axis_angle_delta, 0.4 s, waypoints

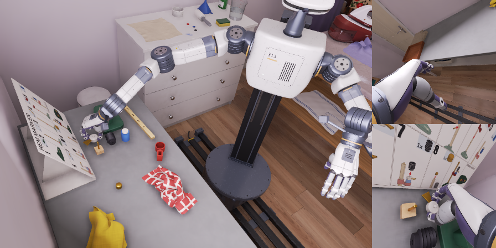R 609 -654 25, 0 0 -100, 34 -94 0, 30, tips 15 24 124, 23 69 125, 6 70 125, -10 41 58, -21 40 53. L 570 256 244, 0 0 -100, -100 0 0, 96, tips 15 12 123, 21 -106 124, 4 -106 125, -13 -107 122, -28 -104 102. Base. Camera 1274 -51 991, -68 -20 -70, -37 92 10

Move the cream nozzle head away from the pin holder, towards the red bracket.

right position: 0.2 1.7 5.4; rotation: 0.00 -0.01 -1.00 10.5; gripper: 1.5; thumb: 0.0 0.8 -0.1; index: 0.0 -0.3 -0.1; middle: 0.0 -0.4 -0.2; ring: 0.0 0.1 -0.2; little: 0.0 0.1 -0.2
left position: 0.0 0.0 0.0
base: 0.0 0.0 0.0
